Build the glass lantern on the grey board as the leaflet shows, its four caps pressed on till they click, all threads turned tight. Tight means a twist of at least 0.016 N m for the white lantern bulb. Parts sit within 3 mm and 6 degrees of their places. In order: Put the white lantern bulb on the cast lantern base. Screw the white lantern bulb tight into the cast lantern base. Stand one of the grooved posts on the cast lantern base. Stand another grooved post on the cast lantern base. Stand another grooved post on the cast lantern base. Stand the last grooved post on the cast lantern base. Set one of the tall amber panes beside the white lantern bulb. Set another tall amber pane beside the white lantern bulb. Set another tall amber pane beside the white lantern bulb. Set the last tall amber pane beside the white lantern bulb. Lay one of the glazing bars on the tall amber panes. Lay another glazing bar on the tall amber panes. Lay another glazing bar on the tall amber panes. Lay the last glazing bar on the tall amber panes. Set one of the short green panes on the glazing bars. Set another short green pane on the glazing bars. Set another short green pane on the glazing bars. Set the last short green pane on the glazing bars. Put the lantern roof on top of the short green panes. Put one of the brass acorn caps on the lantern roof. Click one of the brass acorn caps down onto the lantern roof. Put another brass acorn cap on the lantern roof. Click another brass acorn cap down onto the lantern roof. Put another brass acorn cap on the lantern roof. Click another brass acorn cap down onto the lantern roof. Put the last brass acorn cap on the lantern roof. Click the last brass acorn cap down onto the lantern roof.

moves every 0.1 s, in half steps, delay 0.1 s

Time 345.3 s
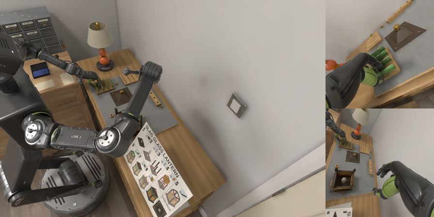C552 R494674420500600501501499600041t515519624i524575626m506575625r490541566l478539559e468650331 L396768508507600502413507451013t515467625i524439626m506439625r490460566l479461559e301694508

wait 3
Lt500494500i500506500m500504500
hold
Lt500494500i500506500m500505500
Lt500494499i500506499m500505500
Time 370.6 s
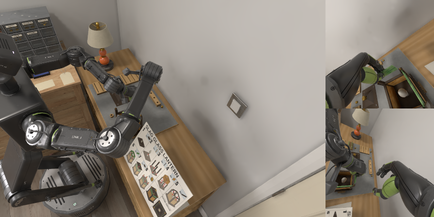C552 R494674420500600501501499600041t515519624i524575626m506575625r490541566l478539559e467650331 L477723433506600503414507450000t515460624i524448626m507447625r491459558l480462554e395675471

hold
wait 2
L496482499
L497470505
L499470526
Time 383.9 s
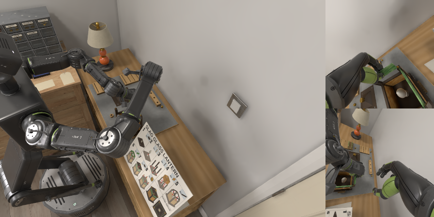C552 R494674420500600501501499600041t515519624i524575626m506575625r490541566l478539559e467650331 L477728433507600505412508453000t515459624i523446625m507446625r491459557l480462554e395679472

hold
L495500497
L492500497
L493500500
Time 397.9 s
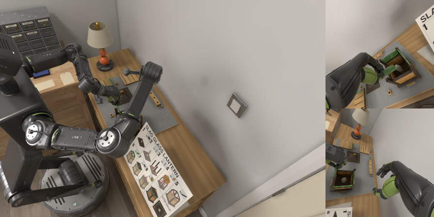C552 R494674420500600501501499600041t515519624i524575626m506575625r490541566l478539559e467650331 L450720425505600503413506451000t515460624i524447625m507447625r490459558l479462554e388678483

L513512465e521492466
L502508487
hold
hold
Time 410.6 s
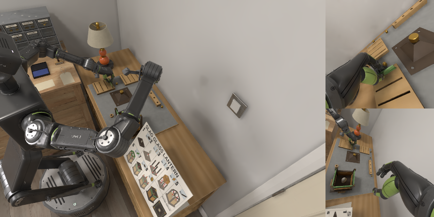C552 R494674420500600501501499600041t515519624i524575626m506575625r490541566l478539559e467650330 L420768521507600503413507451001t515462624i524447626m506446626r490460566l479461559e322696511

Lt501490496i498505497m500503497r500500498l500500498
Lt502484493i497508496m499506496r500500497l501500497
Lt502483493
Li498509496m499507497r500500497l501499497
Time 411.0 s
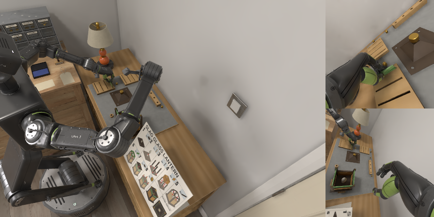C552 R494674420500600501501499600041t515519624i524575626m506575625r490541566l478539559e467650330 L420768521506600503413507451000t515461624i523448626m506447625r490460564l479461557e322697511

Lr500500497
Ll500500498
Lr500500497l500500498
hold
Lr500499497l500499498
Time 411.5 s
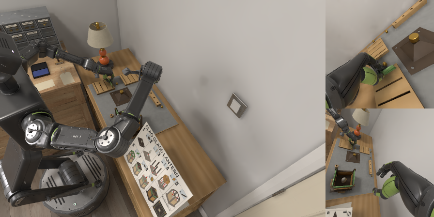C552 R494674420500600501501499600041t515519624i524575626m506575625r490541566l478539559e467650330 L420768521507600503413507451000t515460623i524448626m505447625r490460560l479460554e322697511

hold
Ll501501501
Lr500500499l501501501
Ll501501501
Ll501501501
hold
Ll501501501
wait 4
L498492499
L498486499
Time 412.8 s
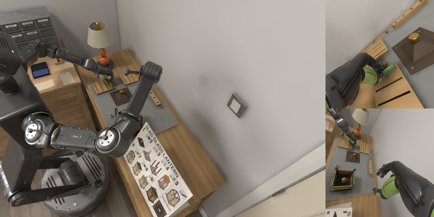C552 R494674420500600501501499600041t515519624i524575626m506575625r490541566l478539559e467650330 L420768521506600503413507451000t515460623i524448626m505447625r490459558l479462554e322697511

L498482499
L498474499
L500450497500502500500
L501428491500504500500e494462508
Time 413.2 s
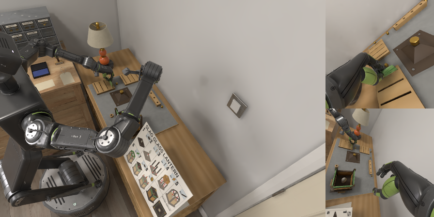C552 R494674420500600501501499600041t515519624i524575626m506575625r490541566l478539559e467650330 L420764521507600503413507451000t515460623i524448625m505447625r490459558l479462554e322695511

L509408477500512500500
L517400463499522502500
L524406446499530502500
L531414429499538502500
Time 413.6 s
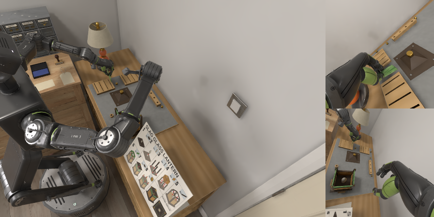C552 R494674420500600501501499600041t515519624i524575626m506575625r490541566l478539559e467650330 L423744515507600502408507462000t515460623i524448625m505447625r490459558l479462554e321686513

L536428418500544503500
L540438413500548503500e548470502
L544448406499552502500
L545454405497554500500
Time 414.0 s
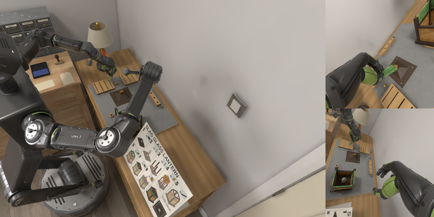C552 R494674420500600501501499600041t515519624i524575626m506575625r490541566l478539559e467650330 L431729497505600501400505496000t515460623i524448625m505447625r490459558l479462554e328680514

L545462402497556500500
L543470401500556500500
L544476399498556499500
L546480397498556499500e586502472
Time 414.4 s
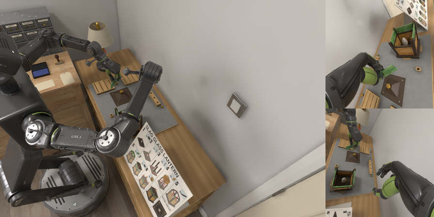C552 R494674420500600501501499600041t515519624i524575626m506575625r490541566l478539559e467650331 L441721475505600498408505538000t515460623i524448625m505447625r490459558l479462554e343678512

L547486396498556499500e593506463
L544492399498556499500e594514454
L542498402500556497500e591514447
L538504412500550497500
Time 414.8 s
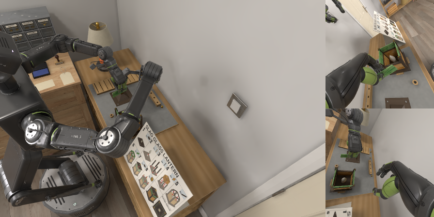C552 R494674420500600501501499600041t515519624i524575626m506575625r490541566l478539559e467649330 L452719452503600495432506573000t515460623i524448625m505447625r490459558l479462554e363679504

L527508438500534497500
L510512468500518497500
L501508488
L498502499498502499500
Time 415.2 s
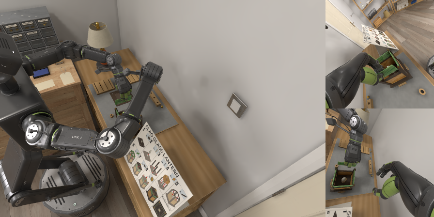C552 R494674420500600501501499600041t515519624i524575626m506575625r490541566l478539559e467650330 L457722440504600494450507587000t515460623i524448625m505447625r490459558l479462554e376682494

hold
hold
hold
hold
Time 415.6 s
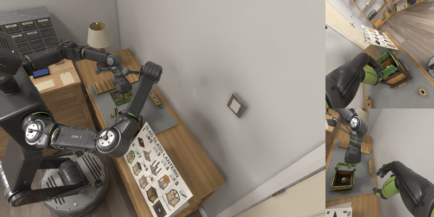C552 R494674420500600501501499600041t515519624i524575626m506575625r490541566l478539559e467650330 L457722440504600493451508587000t515460623i524448625m505447625r490459558l479462554e377683494

hold
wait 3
L494498501
hold
hold
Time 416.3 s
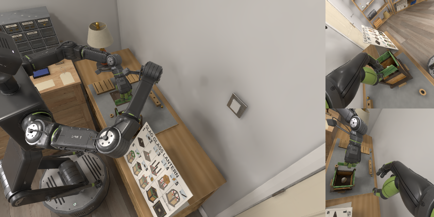C552 R494674420500600501501499600041t515519624i524575626m506575625r490541566l478539559e467650330 L457722440504600493451508587000t515460623i524448625m505447625r490459558l479462554e377683494

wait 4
L498498496500498497500
L500498493501498496500
L501498491500498493500
L500498490500498493500
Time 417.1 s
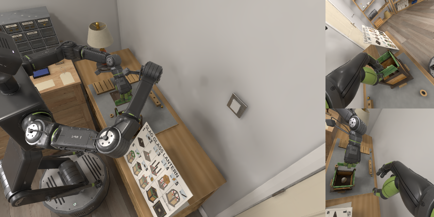C552 R494674420500600501501499600041t515519624i524575626m506575625r490541566l478539559e467650330 L457722439505600493450508586000t515460623i524448625m505447625r490459558l479462554e376683494

hold
hold
L497498500
hold
hold
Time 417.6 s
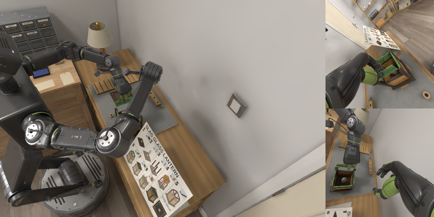C552 R494674420500600501501499600041t515519624i524575626m506575625r490541566l478539559e467650330 L458722438508599494450510586000t515460623i524448625m505447625r490459558l479462554e376683495

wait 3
L496504499
L496510499500498497500
L496512499
L496512499
L498510499
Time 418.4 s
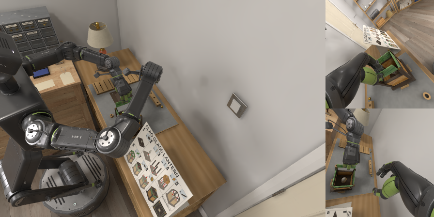C552 R494674420500600501501499600041t515519624i524575626m506575625r490541566l478539559e467650330 L458724438510599493449511585000t515460623i524448625m505447625r490459558l479462554e375685495

L501508498
L502506497
L501506496
L498504496
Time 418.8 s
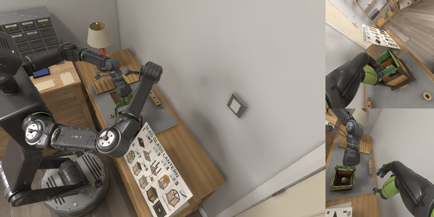C552 R494674420500600501501499600041t515519624i524575626m506575625r490541566l478539559e467650330 L458727437509599493449511585000t515460623i524448625m505447625r490459558l479462554e376686494

hold
L494500501
L492500504
L494500505
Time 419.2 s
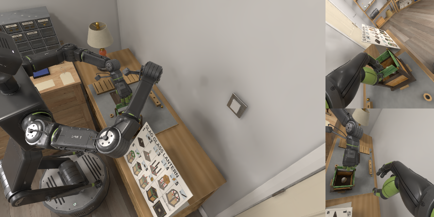C552 R494674420500600501501499600041t515519624i524575626m506575625r490541566l478539559e467650330 L458728437510599493449511585000t515460623i524448625m505447625r490459558l479462554e376687494

L499500504
L500502500
L498502496
hold
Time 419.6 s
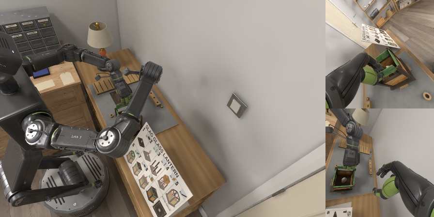C552 R494674420500600501501499600041t515519624i524575626m506575625r490541566l478539559e467650330 L458729437510599493449511585000t515460623i524448625m505447625r490459558l479462554e375687494

hold
hold
L498504499
L497510498
L496512499
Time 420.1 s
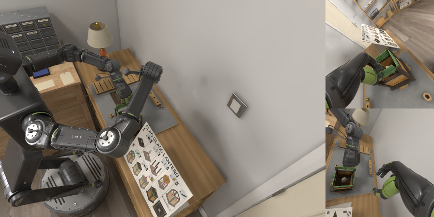C552 R494674420500600501501499600041t515519624i524575626m506575625r490541566l478539559e467650330 L459729437510599493449511585000t515460623i524448625m505447625r490459558l479462554e376688494

L496512502
L495514504502500501500e500500500
L494514505
L496512502
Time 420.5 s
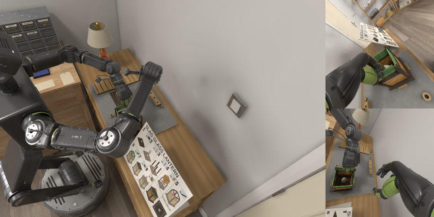C552 R494674420500600501501499600041t515519624i524575626m506575625r490541566l478539559e467650330 L458733437509599494449510585000t515460623i524448625m505447625r490459558l479462554e375689494

L498512499
L498512499
L497510500
L496508499
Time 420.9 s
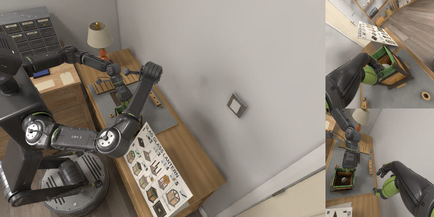C552 R494674420500600501501499600041t515519624i524575626m506575625r490541566l478539559e467650330 L458736437509599494449510585000t515460623i524448625m505447625r490459558l479462554e375690494

L496504499
hold
L497500500
hold
hold
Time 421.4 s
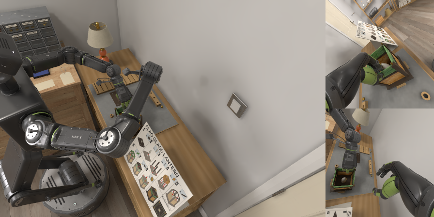C552 R494674420500600501501499600041t515519624i524575626m506575625r490541566l478539559e467650331 L458737437509599494449510585000t515460623i524448625m505447625r490459558l479462554e375691494

Lt501492497i499504498m500504498l500501500
Lt501500500i500501500m500501500l500500501
Lt500502500i500498500m500498500l500499500
Lt500504500i500496500m500496500l500499500
Lt500505500i501492500m500493500r500500502l500500501
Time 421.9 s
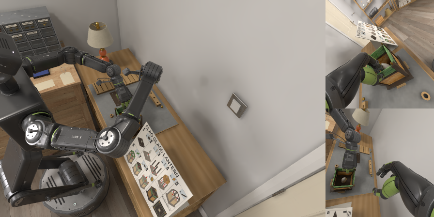C552 R494674420500600501501499600041t515519624i524575626m506575625r490541566l478539559e467650331 L458737437509599494449510585001t515462624i524447626m505446625r490459557l479462554e375691494

Lt500506500i500492500m500494500r500502503l500500503
Lt500502501i500495500m501496500r500501506
Li499499500l500499503
Ll500499503
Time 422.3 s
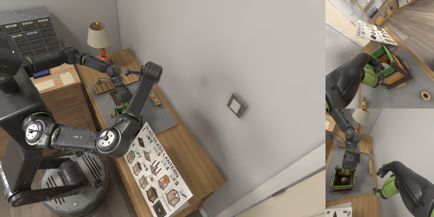C552 R494674420500600501501499600041t515519624i524575626m506575625r490541566l478539559e467650331 L458738437509599494449510585013t515468624i524439625m506440625r490461561l478461556e375691493

Lr500500502l501500502
Lr500500502
hold
Lt500501500r500499501
L497488500t500512500i500489500m500489500
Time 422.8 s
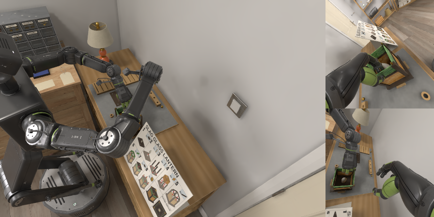C552 R494674420500600501501499600041t515519624i524575626m506575625r490541566l478539559e467650331 L458738437509599494449510585012t515467625i523439625m506439625r490461565l479461559e375691494

L497472500i500488500
L494454513500498500500
L489444536502496501500
L483450566502492504500m500499500
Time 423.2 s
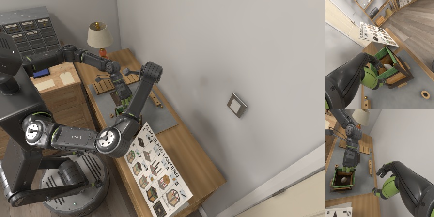C552 R494674420500600501501499600041t515519624i524575626m506575625r490541566l478539559e467650331 L458731439509599494448509585035t515478625i523428625m506429625r490460566l479461559e375689494

L476468593503490507500e464472531
L473488608503488507500
L472502615504486508500
L472518612504486508500
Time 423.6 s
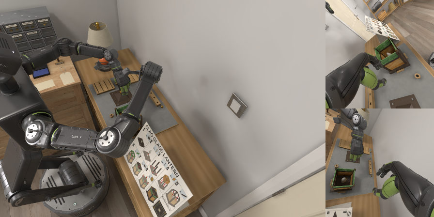C552 R494674420500600501501499600041t515519624i524575626m506575625r490541566l478539559e467650331 L453726461505600497441505580036t515479625i523427625m506428625r490460566l479461559e367683501

L474530606505488506500
L474544602505488506500
L476558596505490506500e484516506
L481574579504492505500e493522500
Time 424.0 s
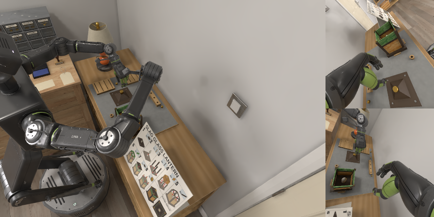C552 R494674420500600501501499600041t515519624i524575626m506575625r490541566l478539559e467650330 L448734484500600501433499574036t515479625i523427625m506428625r490460566l479461559e359686505

L486586558502494504500
L489582536503496502500
L494558515
L498532503
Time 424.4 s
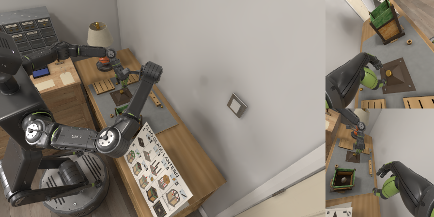C552 R494674420500600501501499600041t515519624i524575626m506575625r490541566l478539559e467650330 L445750496497600502430496572036t515479625i523427625m506428625r490460566l479461559e358693504

L498510499
hold
L496498499500498500500
hold
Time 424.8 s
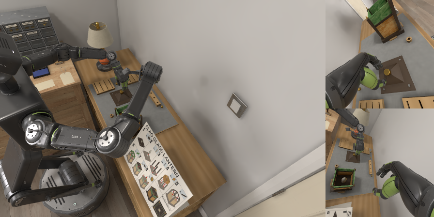C552 R494674420500600501501499600041t515519624i524575626m506575625r490541566l478539559e467650330 L445755496497600503430496571036t515479625i523427625m506428625r490460566l479461559e359695503

L497498500
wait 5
L498496499
hold
L498498499
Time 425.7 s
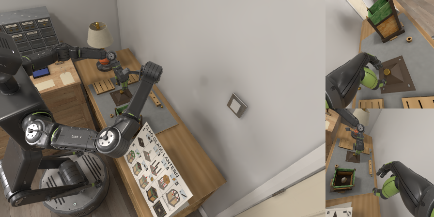C552 R494674420500600501501499600041t515519624i524575626m506575625r490541566l478539559e467650330 L445755496497600503430496571036t515479625i523427625m506428625r490460566l479461559e359695503

hold
hold
L496506495
L495518489
L496530488
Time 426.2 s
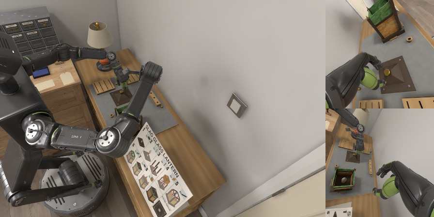C552 R494674420500600501501499600041t515519624i524575626m506575625r490541566l478539559e467650330 L446755496497600503430496571036t515479625i523427625m506428625r490460566l479461559e359695503

L496534488
L496532492
L498524496501502498500
L498510499
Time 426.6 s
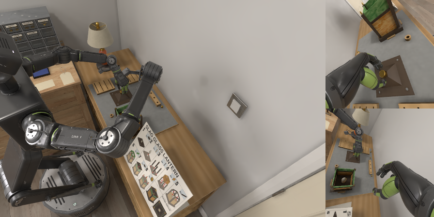C552 R494674420500600501501499600041t515519624i524575626m506575625r490541566l478539559e467650330 L445763493497600503430496571036t515479625i523427625m506428625r490460566l479461559e359699502

L497500500500500500500
hold
hold
Lt500494500i500505500m500505500
hold
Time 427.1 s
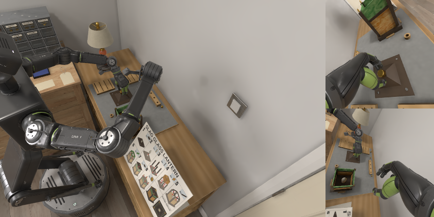C552 R494674420500600501501499600041t515519624i524575626m506575625r490541566l478539559e467650330 L445764493497600503430496571036t515479625i523427625m506428625r490460566l479461559e359700501

Lt500494500i500505500m500505500
Lt500495500i500505500m500505500
Lt500495500i500505500m500505500
Lt501500500i500506500m500505500
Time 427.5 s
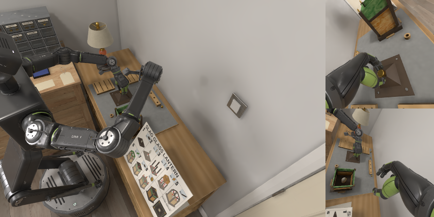C552 R494674420500600501501499600041t515519624i524575626m506575625r490541566l478539559e467650330 L445764493497600503430496571024t515472625i523433626m506434625r490460566l479461559e359700501

Li500506500m500500499
Lt501492498i500503499m500503499
Lt502478493i499507497m499508496r500500498l500500498
Lt502472491i498510496m499512496r500500497
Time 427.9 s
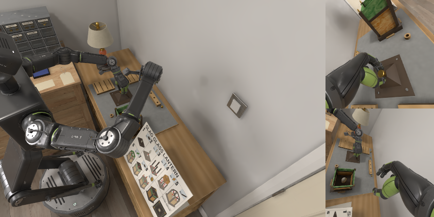C552 R494674420500600501501499600041t515519624i524575626m506575625r490541566l478539559e467650330 L445764493497600503430496571020t515472625i524438626m506437625r490460565l479461559e359700501

Lt502474491i498511496l501500497
Lr500500497
Lt502476491m500511495r500500497l501499497
hold
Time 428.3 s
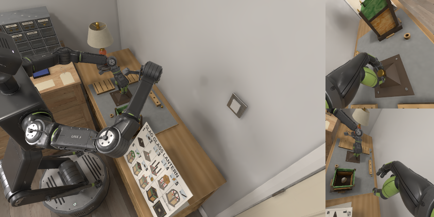C552 R494674420500600501501499600041t515519624i524575626m506575625r490541566l478539559e467650330 L445764494497600503430496571017t515470624i524437625m506437625r491460562l480461556e359700502

Lr499500497l500500498
Ll500500498
Lr500499497l500500498
Lr500499498l501502501
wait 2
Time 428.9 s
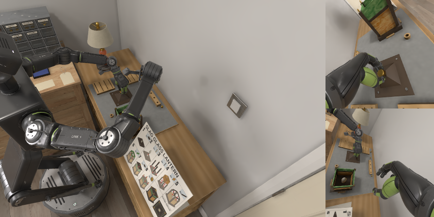C552 R494674420500600501501499600041t515519624i524575626m506575625r490541566l478539559e467650330 L445764493497600503430496571017t515469624i524437625m506437625r490459558l479461553e359700502

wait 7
L498486499
L498472499
L497448500e497470510
L497426500e497458515
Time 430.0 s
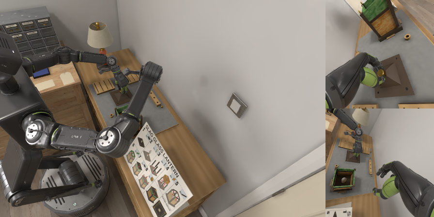C552 R494674420500600501501499600041t515519624i524575626m506575625r490541566l478539559e467650330 L445762493497600503430496571017t515469624i524437625m506437625r490459558l479462554e359699502

L498408499
L500404493
L505402482
L511406471
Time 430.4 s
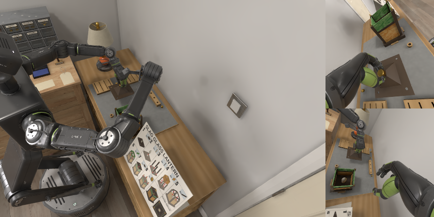C552 R494674420500600501501499600041t515519624i524575626m506575625r490541566l478539559e467650330 L446744493497600503430496572017t515469624i524437625m506437625r490459558l479462554e358690505

L518418457e522460493
L524424441e528460488
L529434432e534466483
L530446426500498500500e539472479
